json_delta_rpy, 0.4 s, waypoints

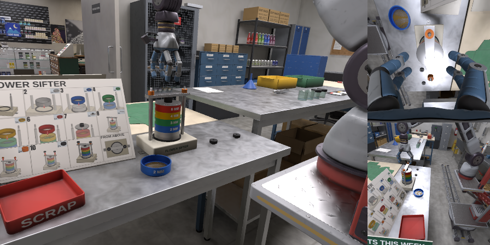R 866 85 286, 0 -1 -100, 100 -1 0, 80, tips 19 -48 147, 18 48 146, -18 48 147, -18 -48 146. Base. Camera 115 541 382, 77 -57 -29, -58 -81 6

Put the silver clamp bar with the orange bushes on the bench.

{"arm": {"position": {"x": 3.3, "y": 11.6, "z": -11.7}, "rotation": {"roll": 0.4, "pitch": 0.3, "yaw": 0.5}, "grip": 0.64, "thumb": {"thumb_x": 0.0, "thumb_y": -0.2, "thumb_z": 0.0}, "index": {"index_x": 0.0, "index_y": 0.5, "index_z": 0.0}, "middle": {"middle_x": 0.0, "middle_y": -0.4, "middle_z": -0.2}, "ring": {"ring_x": 0.0, "ring_y": -0.3, "ring_z": 0.0}}, "base": {"forward": 0.0, "left": -0.2, "turn_left": 0.0}}
